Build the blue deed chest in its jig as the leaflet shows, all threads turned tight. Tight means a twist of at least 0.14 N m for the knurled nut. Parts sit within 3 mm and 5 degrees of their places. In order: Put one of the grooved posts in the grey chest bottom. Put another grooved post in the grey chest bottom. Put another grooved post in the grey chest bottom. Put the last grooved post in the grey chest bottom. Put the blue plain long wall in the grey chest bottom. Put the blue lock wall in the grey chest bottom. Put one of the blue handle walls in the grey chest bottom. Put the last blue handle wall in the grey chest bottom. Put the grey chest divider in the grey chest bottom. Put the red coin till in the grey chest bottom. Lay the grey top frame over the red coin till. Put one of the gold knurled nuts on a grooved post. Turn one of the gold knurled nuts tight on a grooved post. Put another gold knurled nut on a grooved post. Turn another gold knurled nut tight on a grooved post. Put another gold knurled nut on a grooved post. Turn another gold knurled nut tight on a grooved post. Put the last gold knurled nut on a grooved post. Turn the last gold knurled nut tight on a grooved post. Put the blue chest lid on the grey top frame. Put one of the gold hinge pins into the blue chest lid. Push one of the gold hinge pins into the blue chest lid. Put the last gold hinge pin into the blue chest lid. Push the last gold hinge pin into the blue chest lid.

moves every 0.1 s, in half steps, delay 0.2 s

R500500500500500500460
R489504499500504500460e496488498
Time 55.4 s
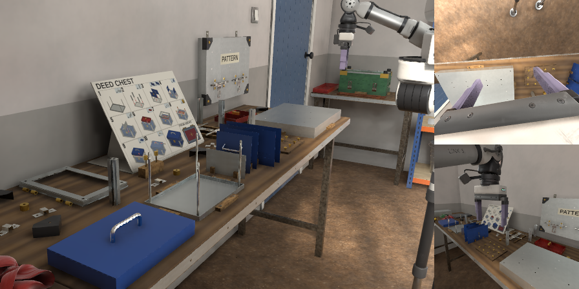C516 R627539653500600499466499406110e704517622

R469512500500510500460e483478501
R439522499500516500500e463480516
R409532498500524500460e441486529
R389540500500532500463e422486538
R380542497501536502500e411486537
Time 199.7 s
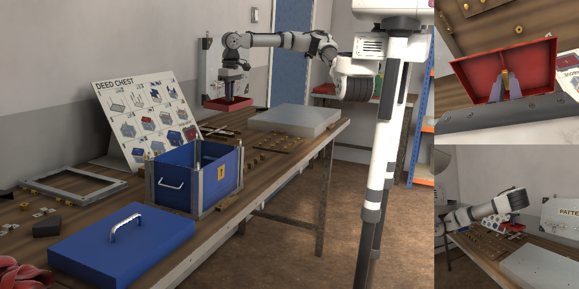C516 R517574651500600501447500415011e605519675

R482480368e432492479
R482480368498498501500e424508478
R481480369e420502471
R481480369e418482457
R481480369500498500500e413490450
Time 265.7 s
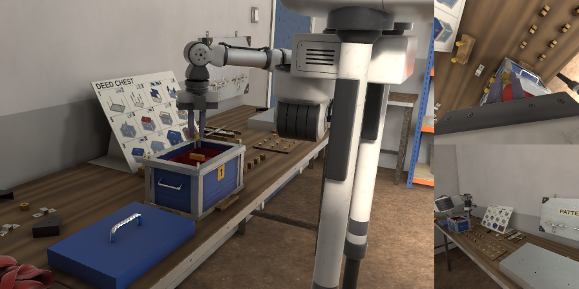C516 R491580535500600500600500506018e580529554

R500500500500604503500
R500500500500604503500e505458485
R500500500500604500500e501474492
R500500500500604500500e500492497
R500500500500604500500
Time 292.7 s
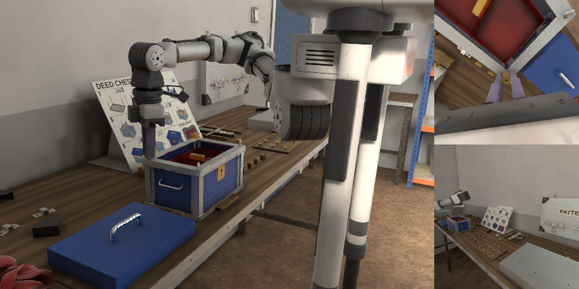C516 R465579486500600500523500403018e528519552

R503500500500612500500
R503500500497612500500e500510503
R503500500499614498500
R502500499499612498500e498504501
R502500499500612500500
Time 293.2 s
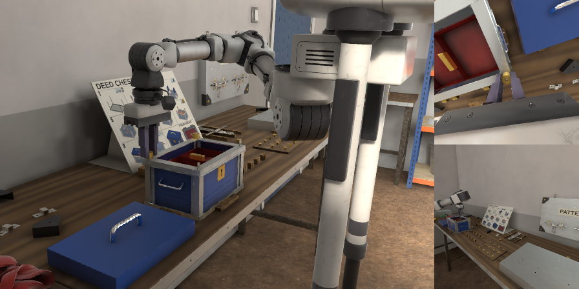C516 R465579486500600500426500433018e528519552

R502500499500612500500
R503500500498614501500e506492498
R501500502498588501500
R500500500500542500500e500506503
hold
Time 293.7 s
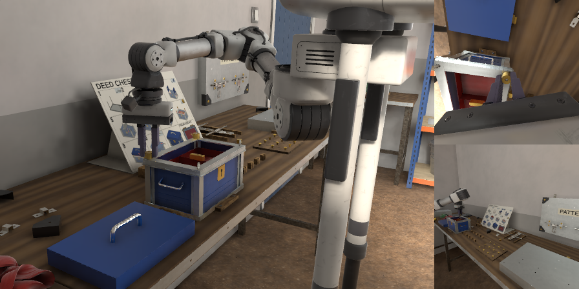C516 R466579486500600500404500529018e529516551

hold
R502500499500500500500
hold
hold
R500500500500500500511
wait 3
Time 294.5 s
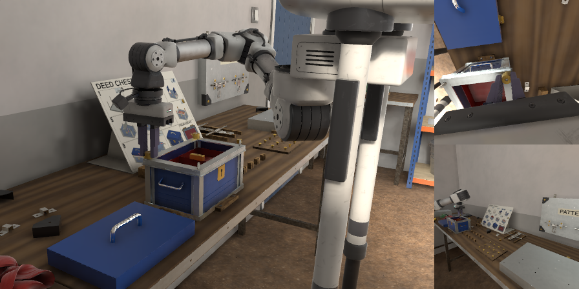C516 R466579486500600500408500539018e529517551

hold
hold
R500500500500474500500
R500500500500430500500
R500500500500398500500e489540512
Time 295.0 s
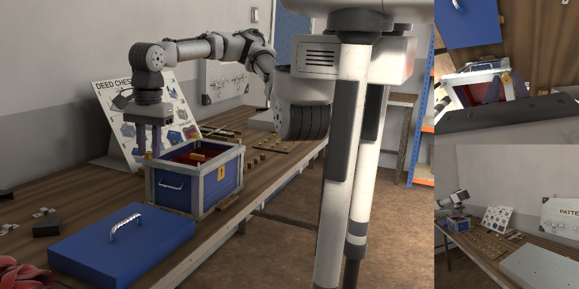C516 R466579486500600500405500532029e528518552

R500500500500388500500
R502500499500388500500
R500502500500388500500e485544505
R500502500502388499500
R500500500501388502500
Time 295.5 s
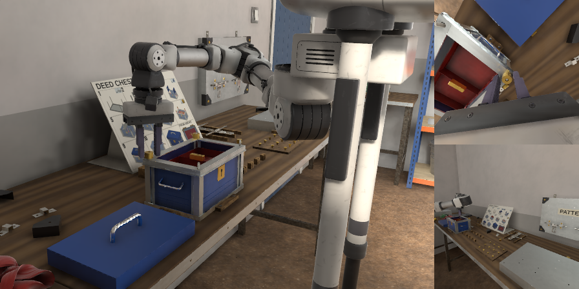C516 R466579486500600499422500437029e525530554

R500498500501386502500e490536503
R500500500500386500500e500500500
R500500500502388499500e500494500
R500500500503388500500e497502500
R500500500500388500500e503494500
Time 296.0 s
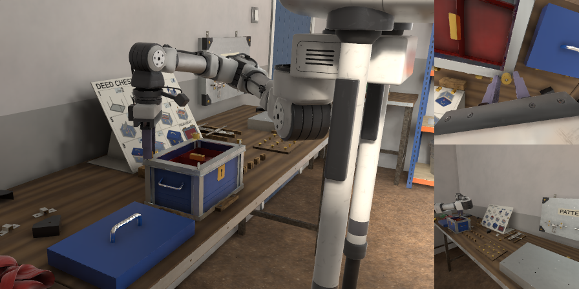C516 R466579486500600500517500401029e523535555

R500500500500388500500
R500500500500388500500e503494500
R500502500500386500500e502492499
R500500500501386502500e500502500
R500500500500388500500e499498498
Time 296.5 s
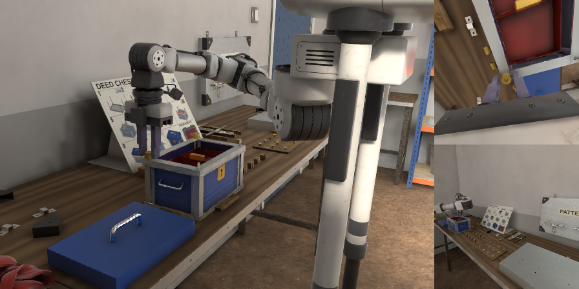C516 R466579486501600500594499466029e523535555

R500500500500388500500e496504498
R500498500500388500500e500498500
R500500500501386502500e502494499
R500500500501386502500e497508500
R500500500500388500500e503494500
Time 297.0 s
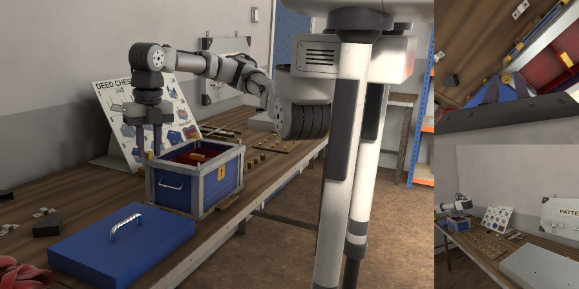C516 R466579486500600500576500565029e523535555

R500500500500388500500e500500500
R500500500500388500500e500500500
R500500500500386500500e500500500
R498500501501412502500e500500500
R500500500500458500500
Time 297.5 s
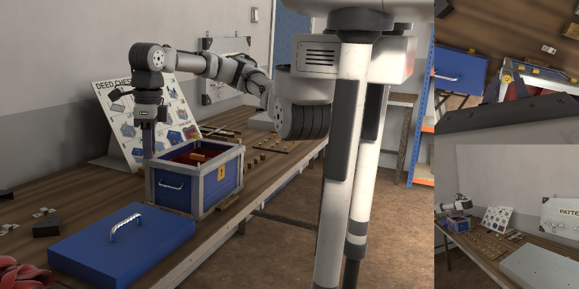C516 R466579486501600500480500598029e523535555

hold
R500500500500500500500
hold
R500500500500500500471
hold
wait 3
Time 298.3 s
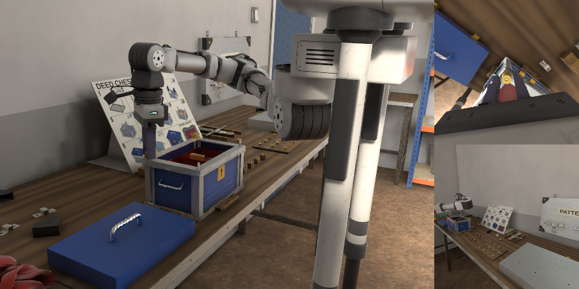C516 R466579486501600500462501593029e523536555

hold
hold
hold
R500500500500526500500
R500500500500570500500e510474499
R500500500500600500500
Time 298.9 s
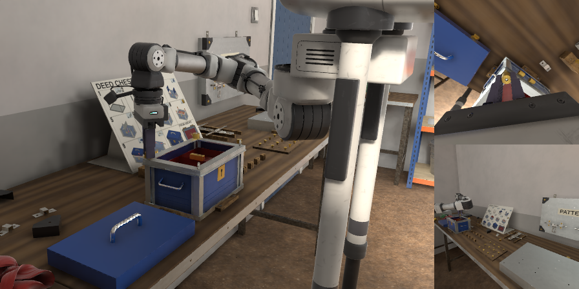C516 R466579486501600500469500595018e523535555

R500500500500610500500e513460497
R500500500500612500500
R500500500500614500500e516454494
R500500500500614500500
R501500502500612500500e515454490
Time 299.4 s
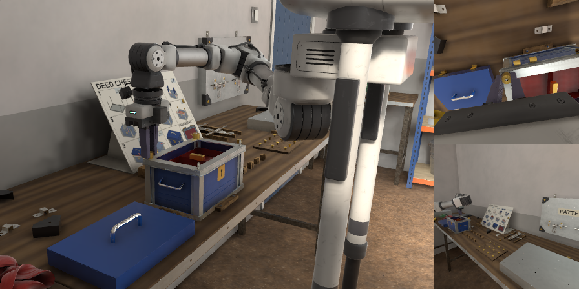C516 R466579486500600500564500577018e526525553

R501500502500612500500e507480496
R501500502500612500500
R501500502500612500500e501504502
R501500502500614500500
R501500502500614500500e500508503
